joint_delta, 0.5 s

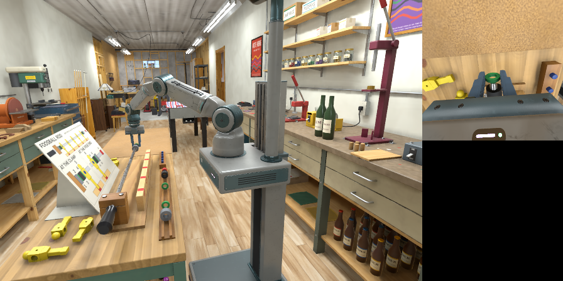R joints 44 62 -15 60 15 60 35, 483 -520 72, 1 1 -100, -100 7 0, 29. Torso joints 590. Base. Camera 408 988 457, -25 -93 -25, -96 27 -3

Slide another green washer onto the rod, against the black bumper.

R476472497561499473514471
